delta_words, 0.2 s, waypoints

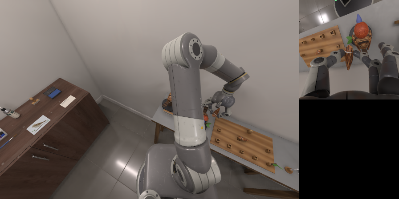R 437 679 367, 2 98 -20, -67 16 72, 23, tips 0 -25 175, 30 94 176, 0 21 178, -30 94 176. Base. Camera 1720, 0 82 58, 100 0 0

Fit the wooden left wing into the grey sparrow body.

R left 24 up 15 away 19 tipnear 9 ccw 15 tipright 2 close 15t500507498i500500500m500489496r500500500
